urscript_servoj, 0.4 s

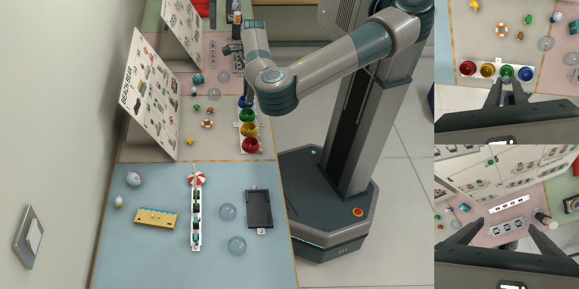R joints 89 90 -98 138 -97 84 -83, 352 -439 186, 0 1 -100, -75 -66 -1, 128. L joints 78 12 -99 120 74 -87 -75, 404 -33 109, 0 0 -100, -9 -100 0, 26. Torso joints 775. Base. Camera 928 1011 1061, -25 -65 -72, -93 36 1
servoj([1.5523, 1.5701, -1.7070, 2.4139, -1.6890, 1.4613, -1.4469]) # right
rq_move(0) # right
servoj([1.3623, 0.2030, -1.7201, 2.0985, 1.2982, -1.5126, -1.3110]) # left
rq_move(203) # left
set_torso([0.775])
set_base([0.000, 0.000, 0.0000])

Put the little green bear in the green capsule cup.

servoj([1.5525, 1.5693, -1.7067, 2.4143, -1.6889, 1.4621, -1.4455]) # right
servoj([1.3391, 0.2081, -1.7411, 2.0885, 1.2625, -1.4965, -1.3229]) # left
rq_move(214) # left
set_base([0.000, 0.000, 0.0001])
